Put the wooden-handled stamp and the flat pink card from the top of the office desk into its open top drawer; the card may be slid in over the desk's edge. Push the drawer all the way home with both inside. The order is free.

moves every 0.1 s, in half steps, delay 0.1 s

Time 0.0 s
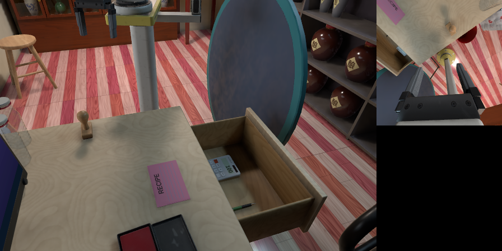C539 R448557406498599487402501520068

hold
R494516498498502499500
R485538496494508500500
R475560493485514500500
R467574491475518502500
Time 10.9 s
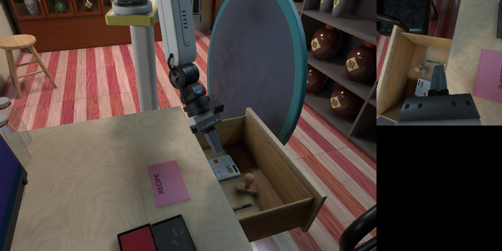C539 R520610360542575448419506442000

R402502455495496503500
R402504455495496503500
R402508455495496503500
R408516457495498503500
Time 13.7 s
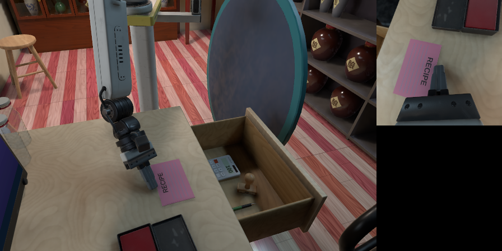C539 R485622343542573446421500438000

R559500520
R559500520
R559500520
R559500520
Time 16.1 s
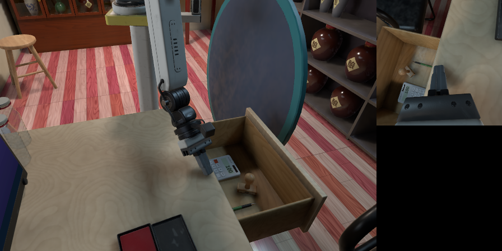C539 R517622354542573446421500438000

hold
hold
hold
hold
R523488508500494500500
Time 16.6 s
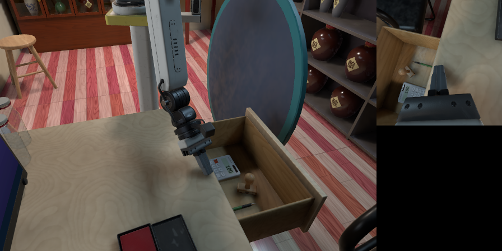C539 R517622354542573446421500438000

R547478517502492501500
R573480528508492500500
R589488538515494504500
R598496543518498509500
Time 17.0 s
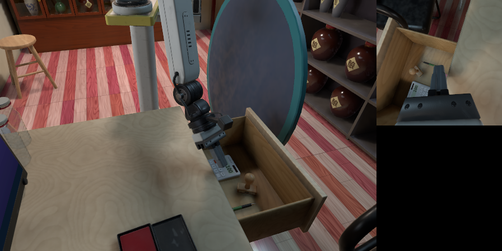C539 R528619358545575451425502434000

R600502545520502511500
R598506545517508515500
R592506541510512515500
R568506533505510512500
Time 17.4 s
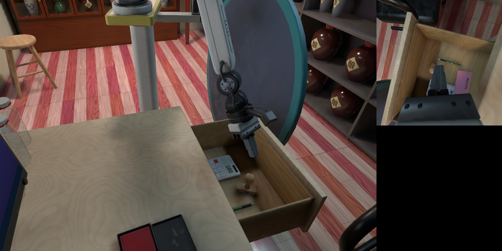C539 R550619367535585460422503437000

R542504520500508508500
R530500510497506505500
R528500510495506503500
R526502511497506503500
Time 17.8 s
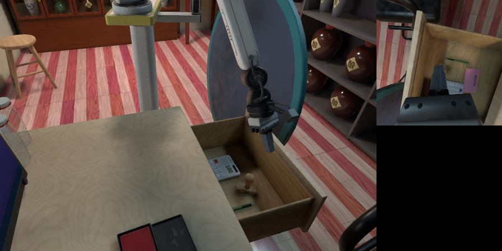C539 R559620371528587459419499441000

R528502512499506504500
R534500513497506505500
R554502521491510504500
R577504531484514504500
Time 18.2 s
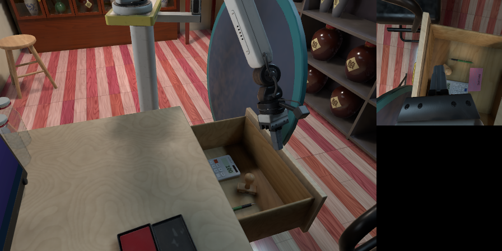C539 R566620374523586455416494446000

R590514535481516501500
R590528535480514497500
R564550523487508494500
R532570513493502494500
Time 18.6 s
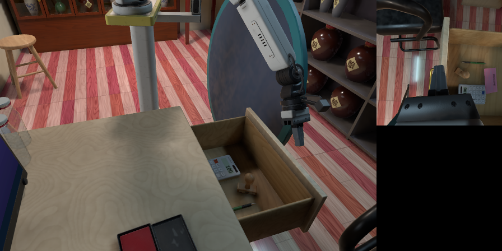C539 R585624382518580442411488456000

R509570505
R502554501499498498500
R501530498
hold
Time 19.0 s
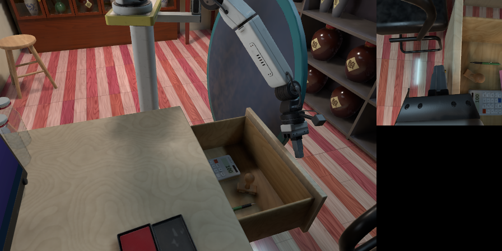C539 R587637382520578441411489456000

hold
R486500496500502500500
R472500490499504502500
R460498487499506504500
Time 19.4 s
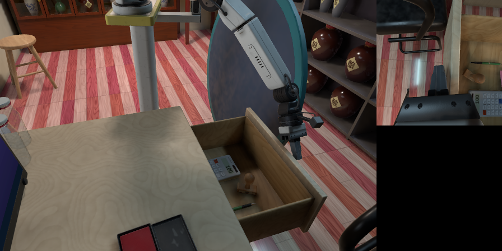C539 R585638382519578440410489457000

R450498485500510506500
R437500481501516511500
R428500476500520515500
R422500475501524519500
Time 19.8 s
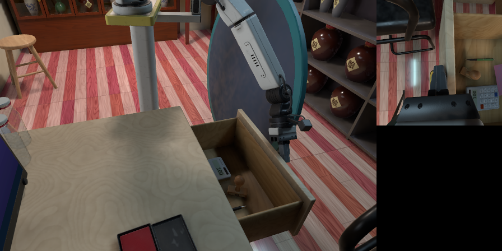C539 R574638378509579439408484465000

R417500476501528521500
R417500476501532521500
R419500476503532521500
R421500477502530523500
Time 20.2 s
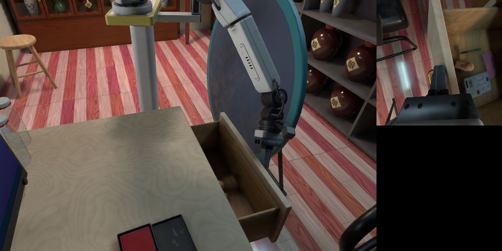C539 R557638373485579440406470485000

R421500477500530523500
R419500476501530521500
R419500476501530521500
R423500477501526519500
